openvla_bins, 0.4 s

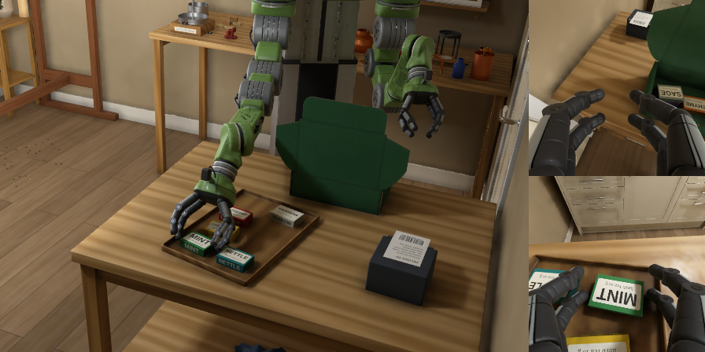R -149 136 1389, -34 88 -33, -92 -23 33, 82, tips 18 -49 147, 18 49 147, -18 49 147, -18 -49 147. L 420 -123 1672, -5 92 -38, -100 -6 0, 31, tips 18 23 147, 18 -24 147, -18 -24 147, -18 24 147. Base. Camera 808, 5 -88 -46

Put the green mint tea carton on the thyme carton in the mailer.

128 129 128 128 128 128 144 128 132 128 128 125 128 128 120 128 128 132 128 128 128 128 128 128 128 63 128 128 128 128 128 128 128 128 128 128 128 128 128 128 128
